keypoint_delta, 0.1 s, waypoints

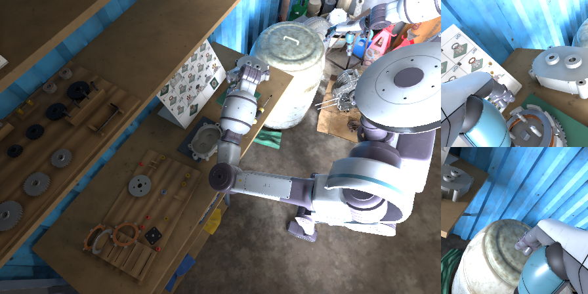R 566 1033 1074, 1 100 0, -68 0 73, 119, tips 21 -14 152, 30 130 154, 6 130 155. L 36 1089 860, -1 100 0, 50 0 -86, 119, tips 21 13 152, 33 -130 153, 9 -130 155. Base. Camera 1185, -5 90 43, 100 5 0

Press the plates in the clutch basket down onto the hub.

R500500499t500500500 L500516500500500500500500500t500500500i500500500m500500500 B499500500
